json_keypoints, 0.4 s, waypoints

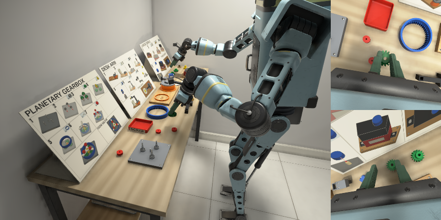R 599 -472 86, 53 -13 -84, -25 -97 0, 45. L 427 253 96, 49 1 -87, 2 -100 0, 20. Base. Camera 234 1082 576, 23 -84 -49, -96 -27 0
{"right": {"points": [535.2, -455.7, 186.8, 606.7, -440.5, 86.3, 590.9, -503.0, 86.3]}, "left": {"points": [367.8, 251.8, 200.0, 427.3, 233.2, 95.6, 426.5, 272.8, 95.6]}, "base": [0.0, 0.0, 0.000]}

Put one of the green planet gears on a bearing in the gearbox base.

{"right": {"points": [535.3, -455.8, 186.9, 606.8, -440.6, 86.4, 591.0, -503.1, 86.4]}, "left": {"points": [383.8, 379.8, 205.3, 443.8, 385.7, 100.6, 434.8, 412.9, 100.9]}, "base": [0.0, 0.2, 0.000]}
